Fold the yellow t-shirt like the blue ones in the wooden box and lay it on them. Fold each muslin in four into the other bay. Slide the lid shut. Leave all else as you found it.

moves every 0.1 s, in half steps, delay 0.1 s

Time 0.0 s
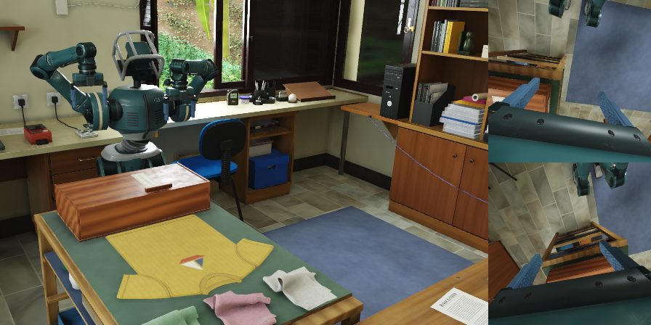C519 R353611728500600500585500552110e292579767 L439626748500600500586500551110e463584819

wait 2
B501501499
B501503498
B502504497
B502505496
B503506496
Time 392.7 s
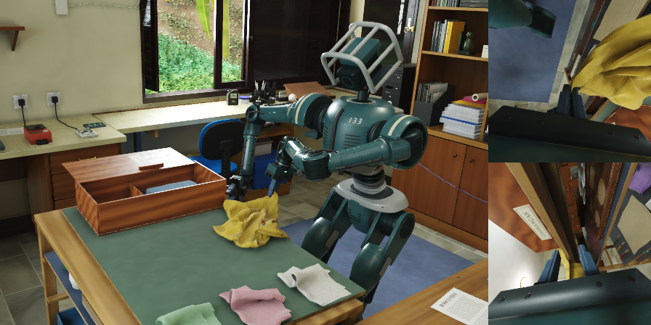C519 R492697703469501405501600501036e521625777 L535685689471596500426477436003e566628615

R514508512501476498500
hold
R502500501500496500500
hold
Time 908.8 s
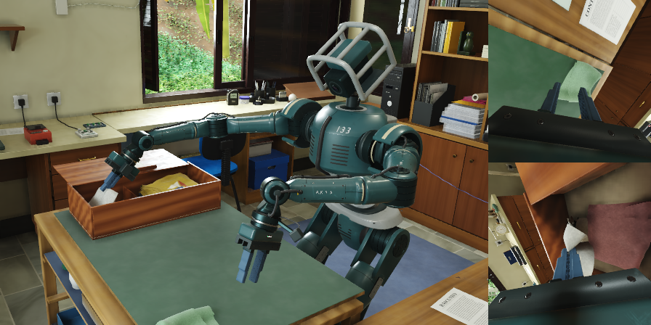C519 R389665634445574461561567543003e481619696 L509658492474593473434463434035e598607518

R523524516509498487500
R523524516510498485500
R521524515513500482500
R520526514516500481500
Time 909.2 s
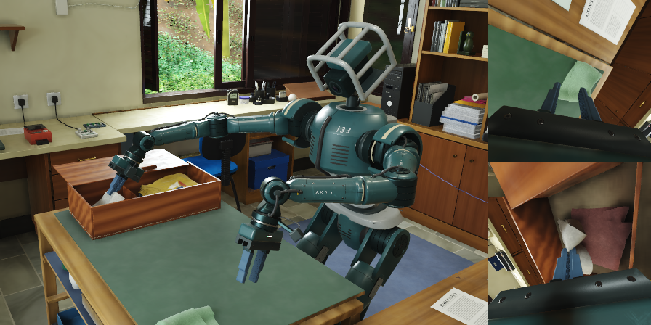C519 R394671638455584468568555548003e481619697 L509658492474593473434462434035e598607518

R519526512515500483500
R517526511515500483500
R515524510515500483500
R512518508513502487500
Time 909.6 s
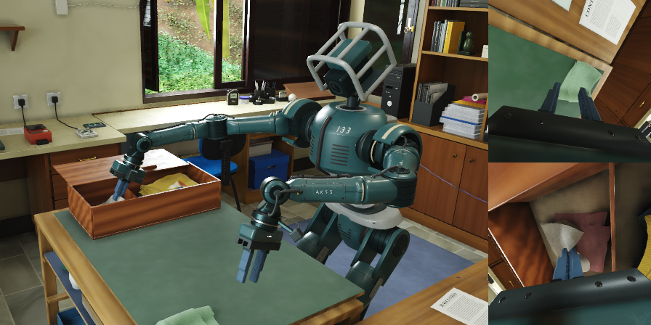C519 R398676640467592478574540554003e480619691 L509658492474593473434462434035e598607518

R508512506511502492500
R504506502506500496500
R502504501
hold
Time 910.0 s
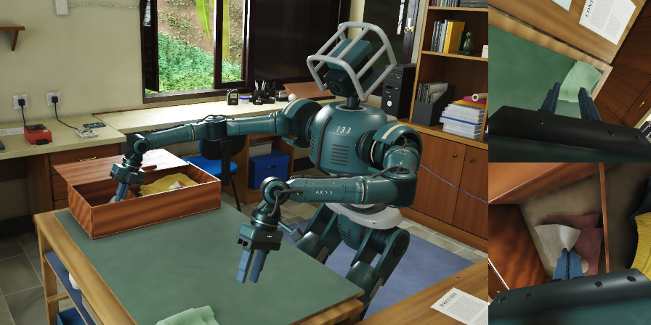C519 R399678641470594482576534555003e480619688 L509658492474593473434462434035e598607518

hold
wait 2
R500502500502500496510
R502504501504500496520
R504502500504500496500
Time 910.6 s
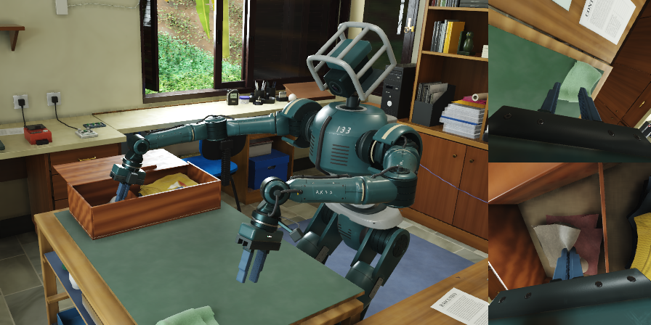C519 R399679641472594483577533555012e480619686 L509658492474593473434462434035e598607518

R503500504504500496518
R503498504504500496500
R502496501504500496500
hold
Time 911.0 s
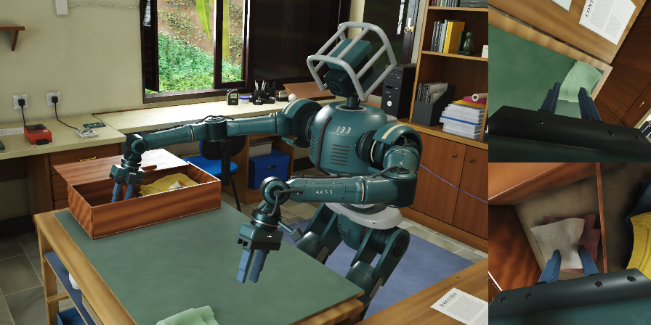C519 R400679642474596486578529556034e480619684 L509658492474593473434462434035e598607518

hold
hold
R504490502499500497500
R505478503
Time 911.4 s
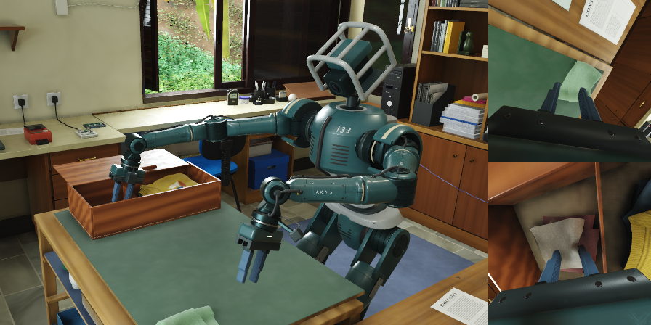C519 R400678642476596487578527556034e480618683 L509658492474593473434462434035e598607518

R510462503499500497500
R514452503498500495500
R515442501
R517436497499500497500e498466521
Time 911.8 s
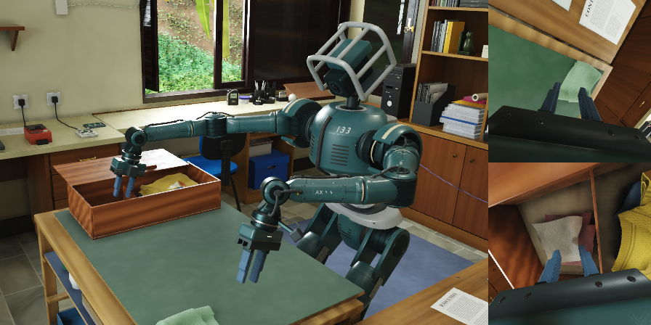C519 R402669642479597486579526556034e480614687 L509658492474593473434462434035e598607518

R521438495499500497500
R524442492500500496500
R530448488
R534452486501502498500
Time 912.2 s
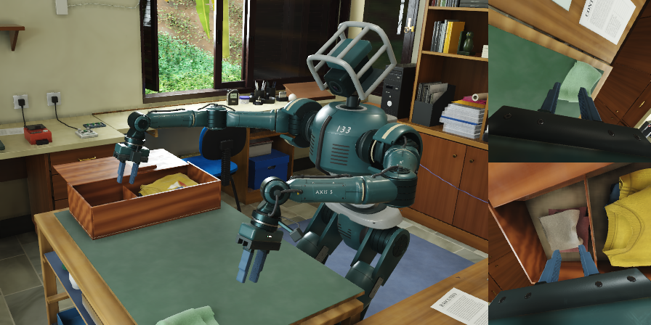C519 R407656641480597486579524556034e480608691 L509658492474593473434462434035e598607518

R542456483501504498500
R548460480502502496500
R549466478502502496500
R547472479500502496500
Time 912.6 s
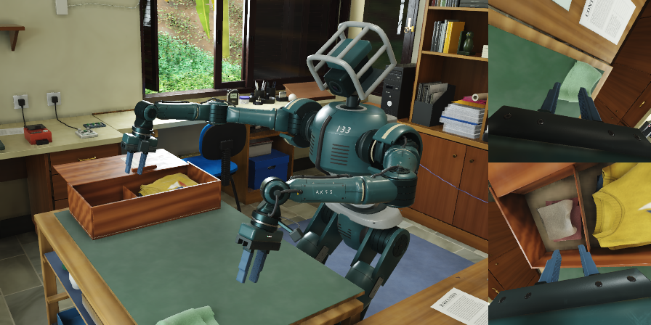C519 R415648638481597487580523555034e480605695 L509658492474593473434463434035e598607518

R538482483
R529488488501502498500e502490505
R515494492e500490500
hold
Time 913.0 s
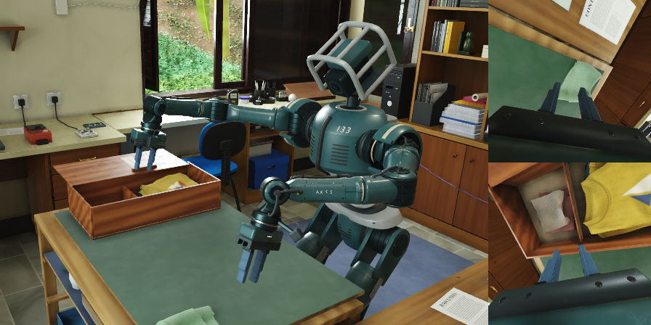C519 R424643634482598489582521554034e481603697 L509658492474593473434463434035e598607518

R501500498
hold
L500500500500498500500
R509494496496504498500 L497500501502494501500
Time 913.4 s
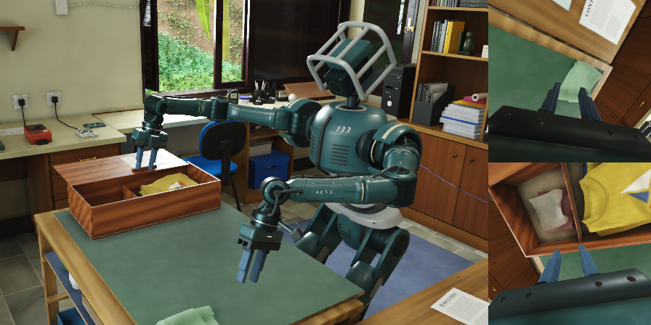C519 R424643634483598489582521554034e481603697 L509658492474593473435463434035e598607518

R517488488494510495500 L496500504505488503500
R528482480490514493500 L493502510506482505500
R539478472488518492503 L489504512508476506500
R547474470485522490500 L487506513512472506500e486498506
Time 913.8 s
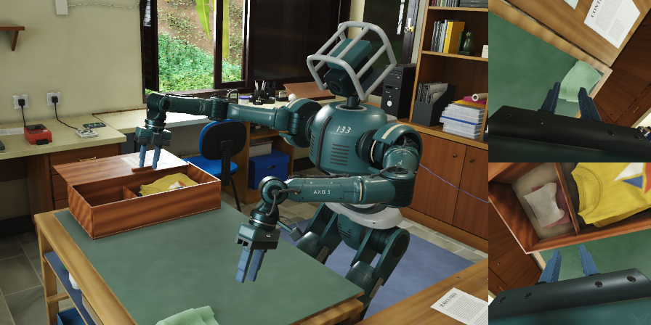C519 R430639630486598484588520544037e481602698 L508658494474593474445464425035e597607519

R548474466482524491500 L486506515514470507500
R551476465480524490500 L486504515512468508500
R552480464479524489500e502498514 L486506515511468510500
R553486462479522489500e505500521 L486508515511470510500
